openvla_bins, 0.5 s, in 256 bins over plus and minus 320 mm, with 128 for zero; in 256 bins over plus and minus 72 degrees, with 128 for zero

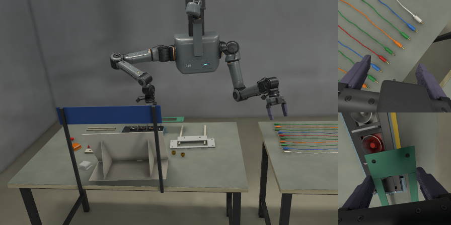R -122 41 2079, 8 93 35, 13 -36 93, 85. L 672 22 1829, 22 98 0, -93 21 -30, 94. Base. Camera 958, -7 -91 -40

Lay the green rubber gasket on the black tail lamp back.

78 135 123 133 127 128 205 128 128 128 128 128 128 255 128 128 128
